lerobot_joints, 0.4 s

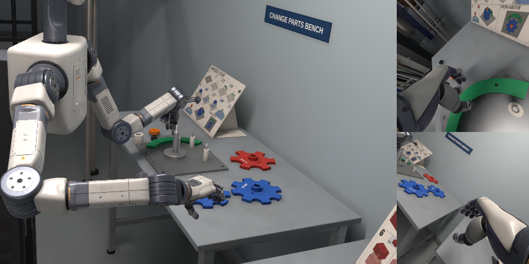R joints 16 60 -15 93 116 -50 -61, 559 -321 213, 31 40 -86, 53 68 50, 56, tips 15 11 125, 21 82 126, 4 82 125, -12 83 122, -27 85 109. L joints 19 12 41 91 -38 -95 59, 385 620 73, 0 0 -100, 37 -93 0, 52, tips 15 -13 125, 23 -80 125, 7 -81 125, -10 -40 66, -21 -39 60. Torso joints 831. Base. Camera 548 -1542 887, -2 94 -35, 100 5 8
{"right_j1.pos": 16.5, "right_j2.pos": 60.1, "right_j3.pos": -14.7, "right_j4.pos": 93.2, "right_j5.pos": 115.6, "right_j6.pos": -49.7, "right_j7.pos": -60.9, "right_grip.pos": 58, "right_thumb_x.pos": 14.5, "right_thumb_y.pos": 11.4, "right_thumb_z.pos": 124.7, "right_index_x.pos": 21.0, "right_index_y.pos": 81.9, "right_index_z.pos": 125.7, "right_middle_x.pos": 4.1, "right_middle_y.pos": 82.5, "right_middle_z.pos": 125.4, "right_ring_x.pos": -12.4, "right_ring_y.pos": 82.7, "right_ring_z.pos": 121.7, "right_little_x.pos": -27.3, "right_little_y.pos": 84.6, "right_little_z.pos": 109.4, "left_j1.pos": 18.9, "left_j2.pos": 11.8, "left_j3.pos": 41.4, "left_j4.pos": 90.7, "left_j5.pos": -38.0, "left_j6.pos": -95.3, "left_j7.pos": 59.3, "left_grip.pos": 54, "left_thumb_x.pos": 15.2, "left_thumb_y.pos": -13.3, "left_thumb_z.pos": 124.5, "left_index_x.pos": 23.5, "left_index_y.pos": -80.1, "left_index_z.pos": 125.4, "left_middle_x.pos": 6.7, "left_middle_y.pos": -80.8, "left_middle_z.pos": 125.4, "left_ring_x.pos": -9.7, "left_ring_y.pos": -40.3, "left_ring_z.pos": 65.6, "left_little_x.pos": -21.3, "left_little_y.pos": -38.8, "left_little_z.pos": 59.6, "t1.pos": 831.4, "forward.pos": 0.0, "left.pos": 0.0, "turn_left.pos": 0.0}

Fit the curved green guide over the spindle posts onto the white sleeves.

{"right_j1.pos": 16.5, "right_j2.pos": 60.0, "right_j3.pos": -14.8, "right_j4.pos": 93.1, "right_j5.pos": 115.6, "right_j6.pos": -49.7, "right_j7.pos": -60.9, "right_grip.pos": 58, "right_thumb_x.pos": 14.6, "right_thumb_y.pos": 11.2, "right_thumb_z.pos": 124.7, "right_index_x.pos": 21.0, "right_index_y.pos": 82.1, "right_index_z.pos": 125.7, "right_middle_x.pos": 4.1, "right_middle_y.pos": 82.4, "right_middle_z.pos": 125.4, "right_ring_x.pos": -12.5, "right_ring_y.pos": 82.6, "right_ring_z.pos": 121.7, "right_little_x.pos": -27.4, "right_little_y.pos": 84.4, "right_little_z.pos": 108.8, "left_j1.pos": 20.5, "left_j2.pos": 11.7, "left_j3.pos": 41.6, "left_j4.pos": 88.8, "left_j5.pos": -40.5, "left_j6.pos": -96.7, "left_j7.pos": 62.8, "left_grip.pos": 55, "left_thumb_x.pos": 15.3, "left_thumb_y.pos": -13.0, "left_thumb_z.pos": 124.5, "left_index_x.pos": 23.5, "left_index_y.pos": -80.3, "left_index_z.pos": 125.4, "left_middle_x.pos": 6.6, "left_middle_y.pos": -80.9, "left_middle_z.pos": 125.4, "left_ring_x.pos": -9.8, "left_ring_y.pos": -40.3, "left_ring_z.pos": 65.6, "left_little_x.pos": -21.1, "left_little_y.pos": -38.8, "left_little_z.pos": 59.6, "t1.pos": 831.4, "forward.pos": 0.0, "left.pos": 0.0, "turn_left.pos": 0.0}
